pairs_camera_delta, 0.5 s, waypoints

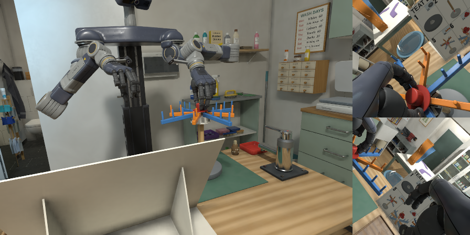R -160 -74 701, 24 97 -4, 66 -19 -72, 37, tips 15 21 124, 24 72 125, 7 72 125, -10 40 66, -21 39 59. L 90 -47 758, 4 97 24, -31 -21 93, 39, tips 15 -20 125, 23 -73 126, 7 -74 126, -10 -40 66, -21 -39 59. Base. Camera 402, -5 -97 -23

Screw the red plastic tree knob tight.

R: position x=+0 y=+0 z=+0 rotation rx=+0.0 ry=+0.0 rz=-0.1 grip=-1 thumb thumb_x=+0 thumb_y=+1 thumb_z=+0 index index_x=+0 index_y=+0 index_z=+0 middle middle_x=+0 middle_y=+0 middle_z=+0 ring ring_x=+0 ring_y=+0 ring_z=+0 little little_x=+0 little_y=+0 little_z=+0 | L: position x=+1 y=+1 z=-1 rotation rx=-2.7 ry=-58.3 rz=-14.7 grip=+1 thumb thumb_x=+0 thumb_y=+0 thumb_z=+0 index index_x=+0 index_y=+0 index_z=+0 middle middle_x=+0 middle_y=+0 middle_z=+0 ring ring_x=+0 ring_y=+0 ring_z=+0 little little_x=+0 little_y=+0 little_z=+0 | base forward=+0 left=+0 turn_left=+0.0
